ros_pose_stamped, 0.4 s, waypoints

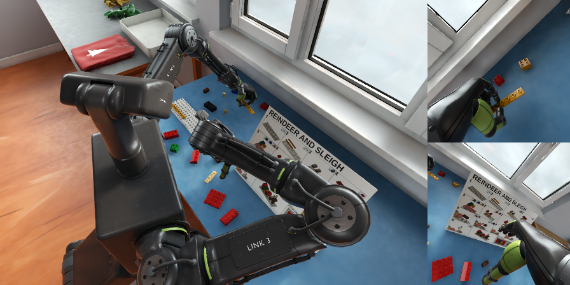R 296 12 257, 0 0 -100, 100 0 0, 96, tips 15 -12 123, 21 106 124, 4 106 125, -13 107 122, -28 104 102. L 537 484 48, -1 -1 -100, -100 -9 1, 4, tips 18 -32 107, 19 -58 108, 7 -45 62, -10 -43 56, -22 -42 51. Base. Camera 89 -373 875, 20 63 -75, 94 -33 -2
right_pose: {position: {x: 0.2956, y: 0.0117, z: 0.2575}, orientation: {x: -0.707, y: -0.707, z: 0.001, w: 0.000}}
right_gripper: {position: 0.0960}
right_thumb: {thumb_x: 0.0149, thumb_y: -0.0120, thumb_z: 0.1231}
right_index: {index_x: 0.0211, index_y: 0.1056, index_z: 0.1242}
right_middle: {middle_x: 0.0039, middle_y: 0.1063, middle_z: 0.1253}
right_ring: {ring_x: -0.0125, ring_y: 0.1067, ring_z: 0.1216}
right_little: {little_x: -0.0282, little_y: 0.1043, little_z: 0.1022}
left_pose: {position: {x: 0.5367, y: 0.4837, z: 0.0484}, orientation: {x: 0.740, y: -0.673, z: 0.002, w: 0.006}}
left_gripper: {position: 0.0041}
left_thumb: {thumb_x: 0.0179, thumb_y: -0.0325, thumb_z: 0.1068}
left_index: {index_x: 0.0189, index_y: -0.0584, index_z: 0.1083}
left_middle: {middle_x: 0.0067, middle_y: -0.0447, middle_z: 0.0624}
left_ring: {ring_x: -0.0100, ring_y: -0.0428, ring_z: 0.0558}
left_little: {little_x: -0.0218, little_y: -0.0420, little_z: 0.0506}
base: {forward: 0.0000, left: 0.0000, turn_left: 0.000}

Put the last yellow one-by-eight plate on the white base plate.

right_pose: {position: {x: 0.2951, y: 0.0120, z: 0.2577}, orientation: {x: -0.707, y: -0.707, z: 0.001, w: 0.000}}
left_pose: {position: {x: 0.4090, y: 0.5503, z: 0.0449}, orientation: {x: 0.762, y: -0.647, z: 0.009, w: 0.012}}
left_gripper: {position: 0.0000}
left_thumb: {thumb_x: 0.0182, thumb_y: -0.0389, thumb_z: 0.1034}
left_index: {index_x: 0.0195, index_y: -0.0510, index_z: 0.1042}
left_ring: {ring_x: -0.0101, ring_y: -0.0431, ring_z: 0.0557}
left_little: {little_x: -0.0214, little_y: -0.0420, little_z: 0.0504}
